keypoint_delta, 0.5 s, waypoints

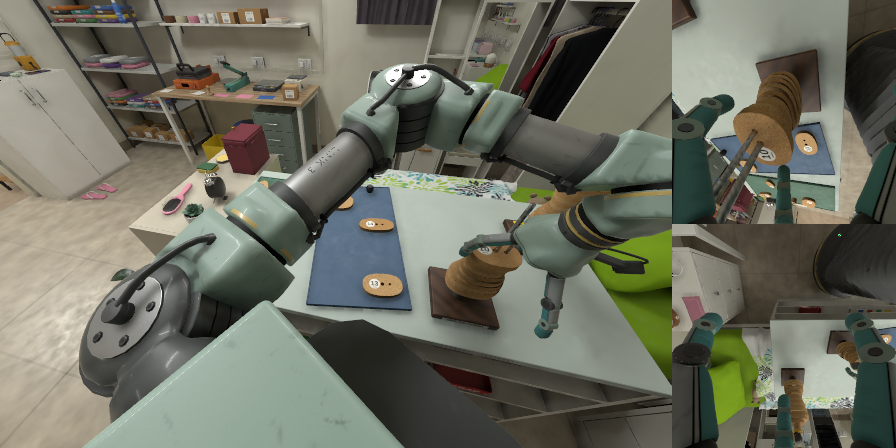R 568 111 -11, 0 100 0, -73 0 68, 142, tips 0 -82 147, 71 41 147, -71 41 147. L 314 357 241, -2 96 28, 8 28 -96, 142, tips 0 112 126, 60 -34 146, -60 -35 146. Base. Head 43 45. Camera 541, 0 71 71, 100 0 0

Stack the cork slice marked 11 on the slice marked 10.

R500500500500500499500500499 L501417495i500500500m500500500
